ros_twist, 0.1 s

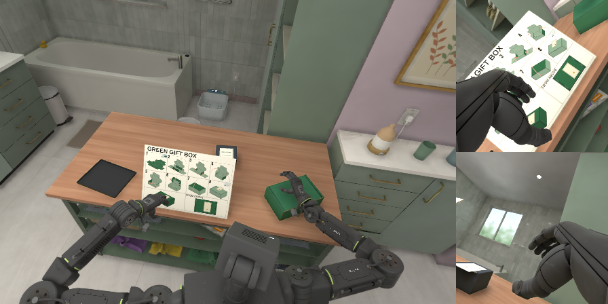R 529 -321 183, 76 45 -48, 56 -6 83, 52, tips 13 7 104, 17 71 105, 4 71 105, -10 72 102, -23 73 92. L 444 221 172, 19 -18 -97, -72 64 -26, 51, tips 13 -7 104, 18 -71 105, 3 -71 106, -11 -72 103, -23 -74 92. Base. Camera -147 110 1074, 70 -17 -70, -16 -98 8

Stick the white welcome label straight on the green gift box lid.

right_twist: {linear: {x: 0.001, y: 0.004, z: 0.001}, angular: {x: 0.00, y: 0.00, z: 0.00}}
right_gripper: {position: 0.051}
right_thumb: {thumb_x: 0.000, thumb_y: 0.000, thumb_z: 0.000}
right_index: {index_x: 0.000, index_y: 0.000, index_z: 0.000}
right_middle: {middle_x: 0.000, middle_y: 0.000, middle_z: 0.000}
right_ring: {ring_x: 0.000, ring_y: 0.000, ring_z: 0.000}
right_little: {little_x: 0.000, little_y: 0.000, little_z: 0.000}
left_twist: {linear: {x: 0.001, y: 0.004, z: -0.001}, angular: {x: 0.00, y: 0.00, z: 0.00}}
left_gripper: {position: 0.051}
left_thumb: {thumb_x: 0.000, thumb_y: 0.000, thumb_z: 0.000}
left_index: {index_x: 0.000, index_y: 0.000, index_z: 0.000}
left_middle: {middle_x: 0.000, middle_y: 0.000, middle_z: 0.000}
left_ring: {ring_x: 0.000, ring_y: 0.000, ring_z: 0.000}
left_little: {little_x: 0.000, little_y: 0.000, little_z: 0.000}
cmd_vel: {linear: {x: 0.043, y: 0.227}, angular: {z: -0.10}}
